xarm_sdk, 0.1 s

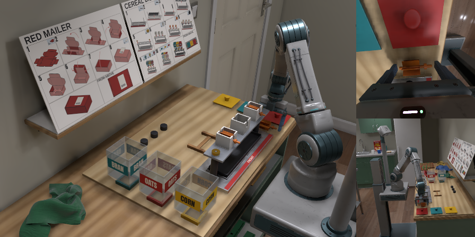R 344 -321 37, 0 21 -98, -100 -2 0, 100. Base. Camera -115 1111 967, 46 -71 -54, -82 -57 4
arm.set_servo_cartesian([343.6, -321.2, 36.8, -179.8, 12.1, -88.7])
arm.set_gripper_position(773)
base.move(0.0, 0.0, 0.0)

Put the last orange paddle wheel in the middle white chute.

arm.set_servo_cartesian([343.6, -321.3, 36.7, -179.8, 12.0, -88.8])
arm.set_gripper_position(618)
base.move(-0.1, 0.0, 0.0)
